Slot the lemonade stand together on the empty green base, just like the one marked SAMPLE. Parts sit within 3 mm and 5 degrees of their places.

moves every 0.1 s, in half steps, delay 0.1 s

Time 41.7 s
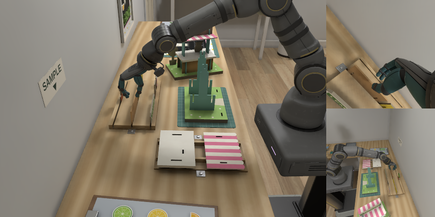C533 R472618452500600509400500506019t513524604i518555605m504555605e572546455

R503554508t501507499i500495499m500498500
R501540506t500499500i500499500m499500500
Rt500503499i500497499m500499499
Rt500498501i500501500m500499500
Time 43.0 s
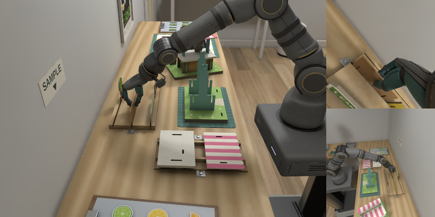C533 R472627453499600509400499505003t513531604i518546605m503547605e570547455

Rt500504498i500498499m500499499
Rt501509497i499496498
Rt501513495i499494497m500499498
Rt501511496
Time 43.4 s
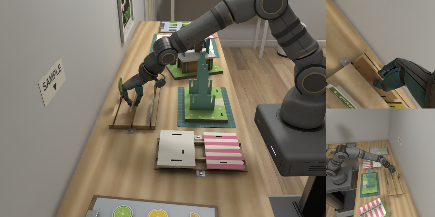C533 R472627453499600509400499505001t513532604i518545605m503546605e570547455

R500500500t501509497i500494498m500497499
R500502500
hold
R500502502
hold
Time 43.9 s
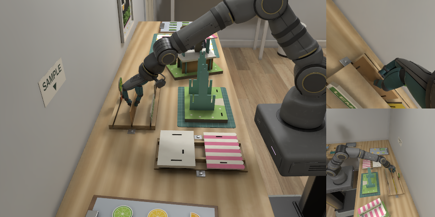C533 R472627453499600509400499505000t513533604i518545605m503546605e570547455

R500504502
hold
R500498502
R500482500
R500460500
R498428500
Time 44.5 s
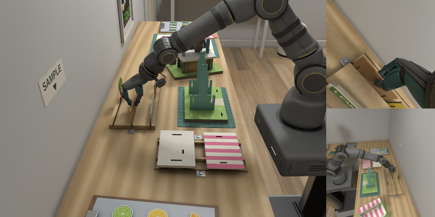C533 R472627453500600509400499505000t513533604i518545605m503546605e570547455

R500408500
R500406502
R500420500
R500448502
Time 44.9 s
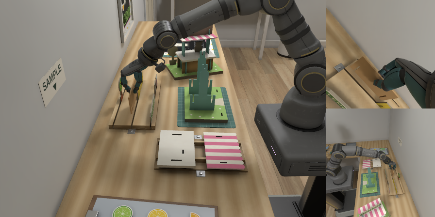C533 R472613453499600509400499505000t513533604i518545605m503546605e574545455

R500474500
hold
hold
hold
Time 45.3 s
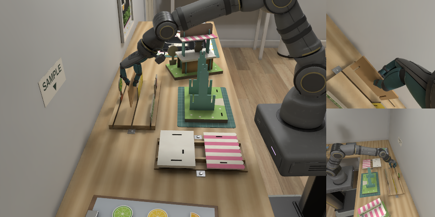C533 R472608453499600509400499505000t513533604i518545605m503546605e575544455

R513498507
R531496513i499493497m501496498
R558492522498500502500
R583490530
R602488536500500504500
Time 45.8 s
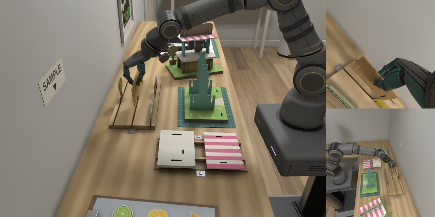C533 R476608454499600509400499505000t513533604i518545605m504546605e579541455

R612488539500500504500
R619488543500500504500
R621488544
R621486544500500502500
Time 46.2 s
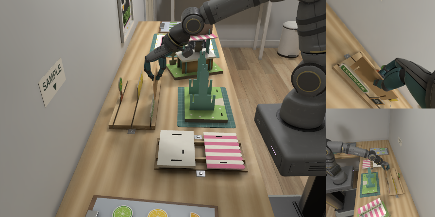C533 R493606460496600509400496504000t513533604i518545605m504545605e595534450

R619488543500500504500
R612492539
R602502536498500504500
R575516527
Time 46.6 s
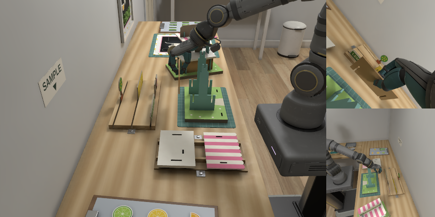C533 R513604466494599509400494505000t513533604i518545605m504545605e611533438

R546528516
R519526508
hold
R500506502
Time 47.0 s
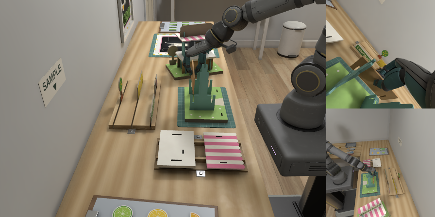C533 R523607470493599509400492505000t513533604i518545605m504545605e617533435

hold
hold
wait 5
R498510502502500500500
R498520502502502498500
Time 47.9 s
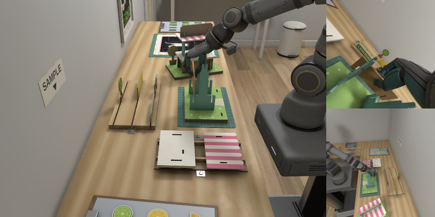C533 R523608470493599509400493505000t513533604i518545605m504545605e617533435

R498532502
R498536502
R498536500
R500534502
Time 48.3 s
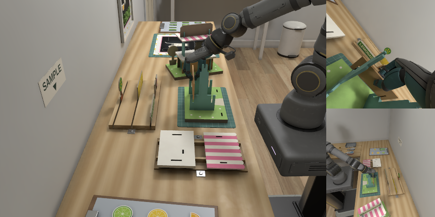C533 R523613470494599509400494506000t513533604i518545605m504545605e615533436

hold
hold
R498504500
hold
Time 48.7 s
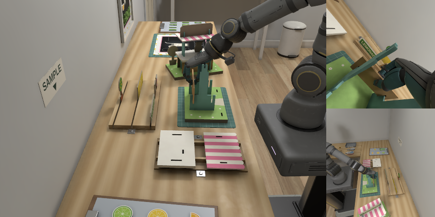C533 R523616470494599509400494506000t513533604i518545605m504545605e614533438

hold
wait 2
R498500500498500500500
R498504500
R498508500
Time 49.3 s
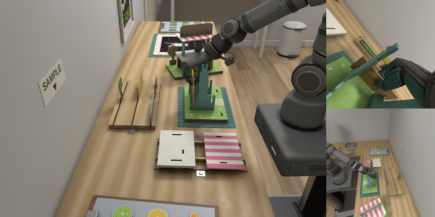C533 R523617470494599509400493506000t513533604i518545605m504545605e614533439

R498510500
R500512500
hold
hold
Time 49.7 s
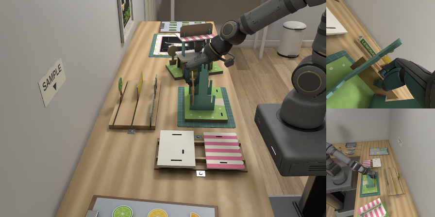C533 R523618470494599509400493506000t513533604i518545605m504545605e613533440

hold
hold
R498510502
R498518502
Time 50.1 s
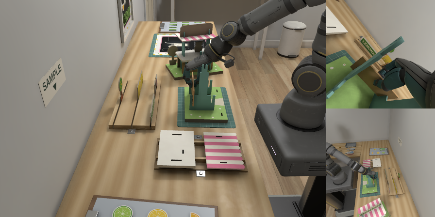C533 R523619470494599509400493506000t513533604i518545605m504545605e613533440

R498528502
R498532502
R500530500
R500522500
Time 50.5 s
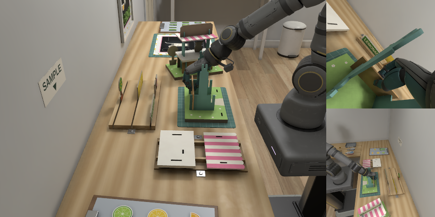C533 R523623470494599508400493506000t513533604i518545605m504545605e611532442

R500512500
hold
Ri500495498
hold
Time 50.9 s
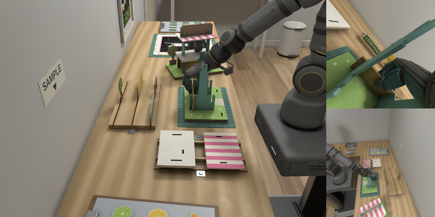C533 R523625470494599509400493506000t513533604i518545605m504545605e609532443

hold
Rt501505499i499497499m500498499
Rt499500500i499500500m500499500
Rt500499500i500501500m500501500
Rt500498500i500502500m500502500
Rt500498500i500502500m500503500
Rt500497500i500503500m500503500
Rt500497500i500504500m500505500
Rt500497500i500504500
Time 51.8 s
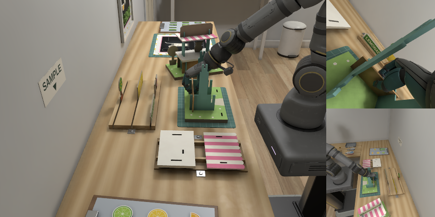C533 R523625470494599509400493506006t513530604i518548605m504548605e609532443

hold
Ri500502500
R500490500t500496500i500504500m499504500
R500472498i500504500
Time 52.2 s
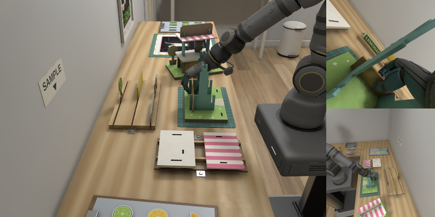C533 R523625470494599509400493506012t513527604i518551605m504552605e609532443

R490450499498500500500
R468436503492500501500m500501500
R437436512484500500500
R404450522478498498500
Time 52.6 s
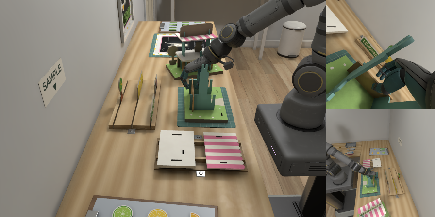C533 R522619470493600508400493506019t512523604i518555605m503556605e612532441

R380464528472498499500
R366474531470498499500
R362478532468498499500e390534585
R362478532468498499500
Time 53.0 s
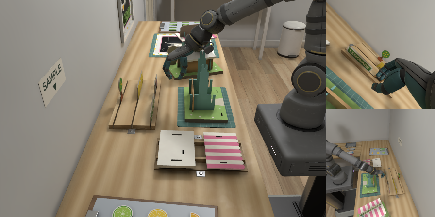C533 R505612473494600493400495506020t513523604i518555605m503556605e599534450

R362480532468498501500
R362480532468500501500
R362490530470500501500
R366504527470498501500
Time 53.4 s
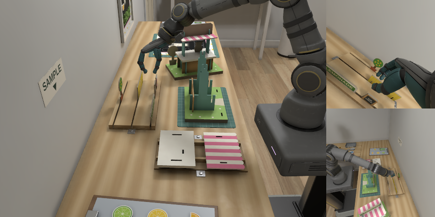C533 R483608478495597476400497505020t513523604i518555605m503556605e581542463

R382520524474498501500
R405528519478498502500
R437526512484500502500
hold
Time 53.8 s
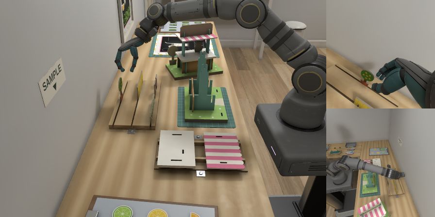C533 R464610482496592461400498505020t513523604i518555605m503556605e564561471

hold
hold
hold
hold
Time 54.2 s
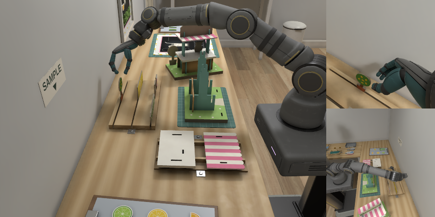C533 R460612483495591458400497505020t513523604i518555605m503556605e560567473

R499514494
R499528486
R500550476
R499564470t500503500i500498500m500498500
R499570468i500499500m500499500
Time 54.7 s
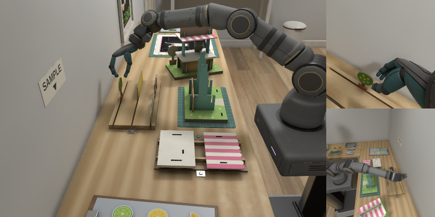C533 R459615481495591458400497505020t513523604i518555605m503556605e560567472

R499566470t501507498i500497499m500498499
R497556474t500501500i500501500m500500501
R498546478t500503499i500498500m500499500
R498530484t500506499i500496500m500498500
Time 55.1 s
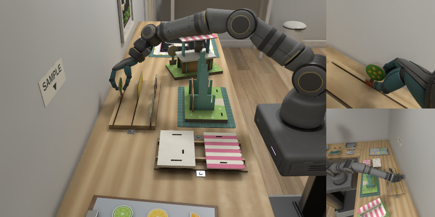C533 R459626476495591458400497505013t513528604i518553604m503554605e559567472

Rt500498501i500500501m500498500
Rt500499500i500501500m500499500
Rt500498501i500499500m500498500
R500500500t500503500i500495500m500495500
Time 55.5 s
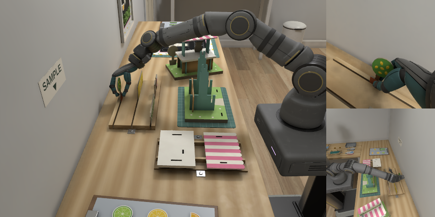C533 R459630474495591458400497505012t513529604i518553605m503553605e559568472

Ri500496500
Rt500504500i500496500m500495500
Rt500503500i500495500m500495500
Rt500503500m500495500
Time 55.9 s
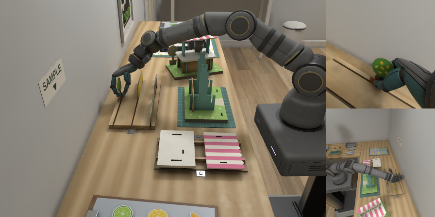C533 R459630474495591458400497505004t513531604i518549605m503548605e559568472

Rt500499500i500495500m500499500
Rt500502499i500499499m500499499
Rt500507497i500497498m500498498
Rt501512496i499495497m500497498
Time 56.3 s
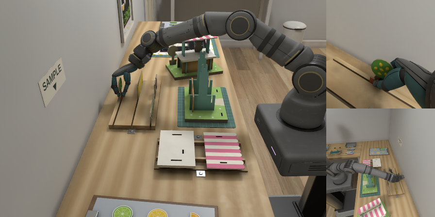C533 R459630474495591458400497505002t513531605i518545606m503545606e559568472

R500500500
hold
R500502500t501509497i500494498
hold
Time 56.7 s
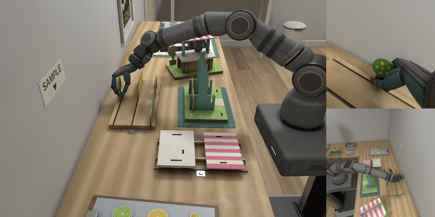C533 R459630474495591458400497505000t513533604i517545605m503545605e559568472

R500502500
hold
R500502500
hold
R500498500
R500482500
R500460500
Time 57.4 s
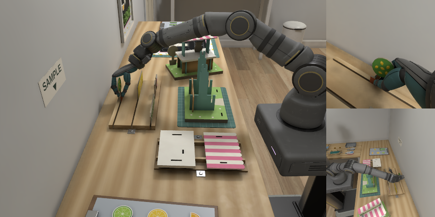C533 R459630474495591458400497505000t513533604i518545605m503545605e559568472

R500428500
R500406500
R500406500
R500420500
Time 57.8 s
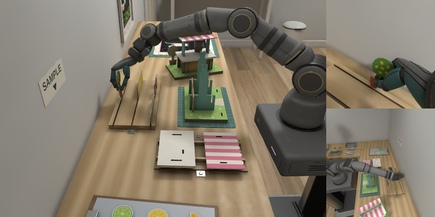C533 R459621474495591458400497505000t513533604i518545605m503545605e560565471

R500448500
R500474500500500500500
R500490500
hold
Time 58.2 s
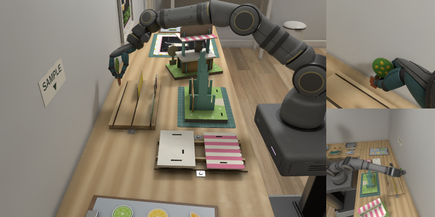C533 R459611474495591458400497505000t513533604i518545605m503545605e561563469

hold
hold
B497497500
B490488500
B479476500
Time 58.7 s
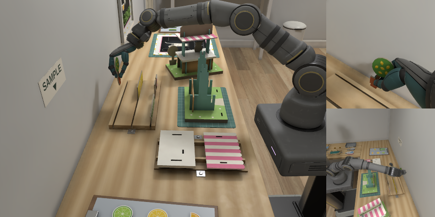C533 R459611474495591458400497505000t513533604i518545605m503545605e561563469

B469466500
B463460500
B462458499
B465461499
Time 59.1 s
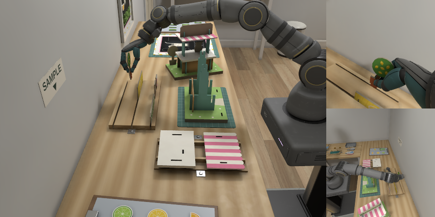C533 R470611487495591458400497505000t513533604i518545605m503545605e572563482

B471468500
B481479500
hold
hold
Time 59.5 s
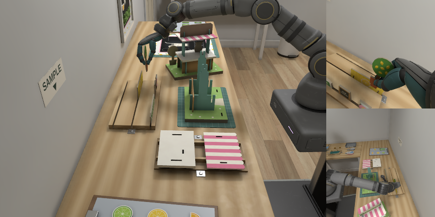C533 R482611501495590458400497505000t513533604i518545605m503545605e584563495

hold
hold
hold
R512484499500500498500
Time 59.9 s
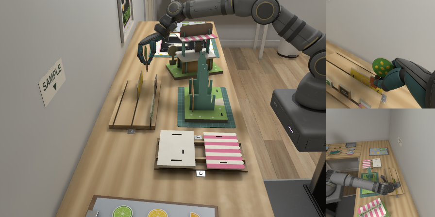C533 R482611501495591458400497505000t513533604i518545605m503545605e584563496

R526466495500500496500
R552440493499500494500
R573422489499500492500
R595414487499498488500
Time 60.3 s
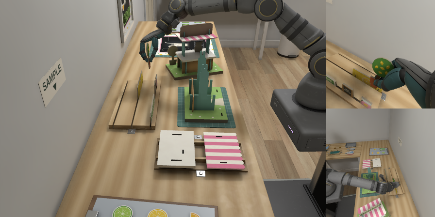C533 R485607500497591458400499505000t513533604i518545605m503545605e586559495

R611414483499498486500
R623424482500498484500
R631434479500498482500
R635446479498498482500
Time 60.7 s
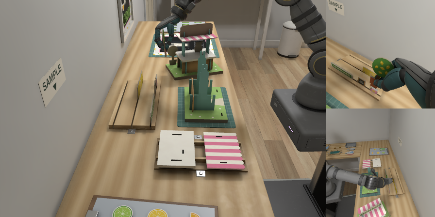C533 R501593498502590457400505505000t513533604i518545605m503545605e599545490

R637460480498498480500
R637486480498498480500
R633518481498498482500
R615560483498500484500
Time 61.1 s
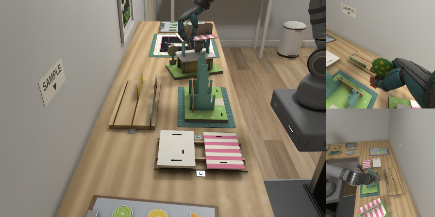C533 R523586494511590457401514504000t513533604i518545605m503545605e615536482

R593594487499500486500
R571620489
R558632492499498492500
R548636495501498492500
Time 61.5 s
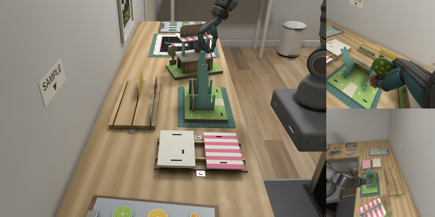C533 R540598491518588456402522504000t513533604i518545605m503545605e624533476

R542632496
R528612497
R518586496500500498500t500509497i499493497
R508552499
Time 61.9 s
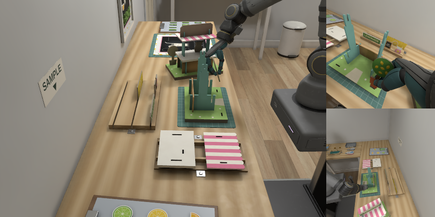C533 R547620490521588456403525503000t513533604i518545605m503545605e622534478

hold
R500508500
hold
hold
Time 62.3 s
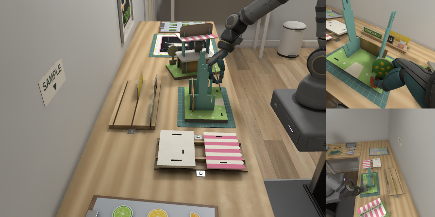C533 R549626490521587456403525503000t512533604i517545605m503545605e619535480

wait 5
R496504500502502498500
R492508501504504496500
R488508499
R486508501
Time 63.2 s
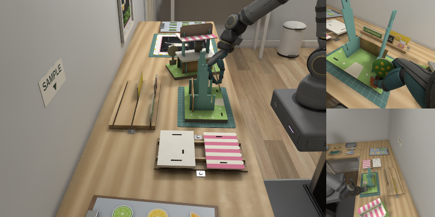C533 R548627489522588457404526504000t512533604i517545605m503545605e619535480

R486506501502502498500
R484506502
R486504499
R488504499500500502500
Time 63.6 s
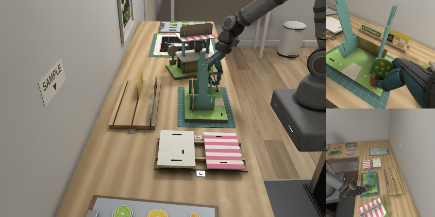C533 R546628490522588458404527506000t512533604i517545605m503545605e617535481

R498502500499500514500
R506500499501500528500
R514500501502500538500
R518500500502500544500
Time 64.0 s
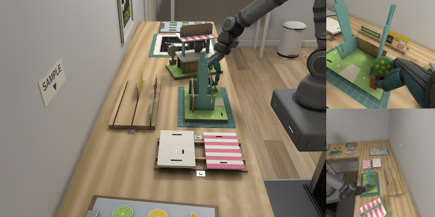C533 R545628489517589458403522506000t513533604i517545605m503545605e618535481

R518502500500500544500
R516504500502500542500
R510502503501500530500
R504502504502500518500
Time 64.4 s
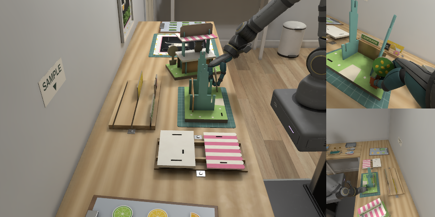C533 R547629489496591458400498506000t513533604i517545605m503545605e623534479

R500500502
hold
hold
hold
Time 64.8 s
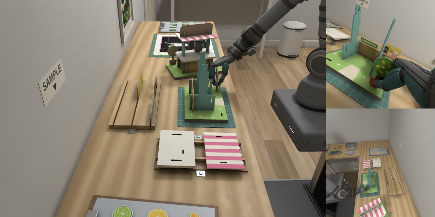C533 R548629489488591459401490506000t513533604i517545605m503545605e623534479

R500502500
R500502500500500502500
R500504500502500504500
R500504500
R500504500502500504500
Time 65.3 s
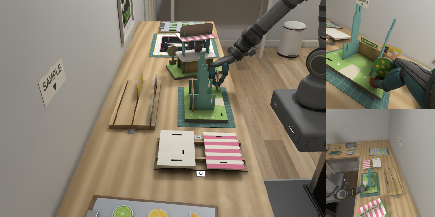C533 R548629489488591460401489506000t513533604i517545605m503545605e623534479

R500504500500502504500
R500504502501502506500
hold
R500504500502500504500
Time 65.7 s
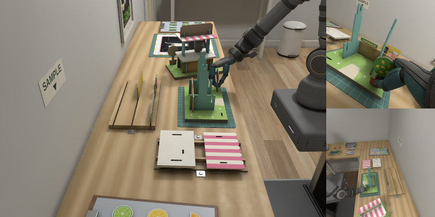C533 R548630489485591460401487506000t513533604i517545605m503545605e623534479

R500504500502500504500
hold
Rt500507497i500496498m500498499
Rt500502500i500499500m500499500
